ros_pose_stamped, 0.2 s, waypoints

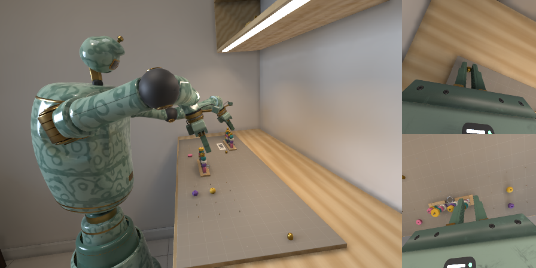R 487 -60 129, 28 1 -96, 5 -100 0, 22. L 688 494 66, 49 12 -86, 24 -97 0, 12. Base. Camera 443 -843 391, 3 97 -25, 100 -5 -8
right_pose: {position: {x: 0.4870, y: -0.0597, z: 0.1286}, orientation: {x: -0.989, y: -0.025, z: -0.144, w: 0.002}}
right_gripper: {position: 0.0217}
left_pose: {position: {x: 0.6880, y: 0.4939, z: 0.0664}, orientation: {x: -0.959, y: -0.115, z: -0.259, w: 0.032}}
left_gripper: {position: 0.0115}
base: {forward: 0.0000, left: 0.0000, turn_left: 0.000}

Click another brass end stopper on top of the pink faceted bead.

right_pose: {position: {x: 0.5039, y: -0.0987, z: 0.1301}, orientation: {x: -0.989, y: -0.025, z: -0.144, w: 0.002}}
left_pose: {position: {x: 0.6742, y: 0.4672, z: 0.1017}, orientation: {x: -0.961, y: -0.106, z: -0.254, w: 0.030}}
left_gripper: {position: 0.0004}
base: {forward: 0.0000, left: -0.0001, turn_left: 0.000}
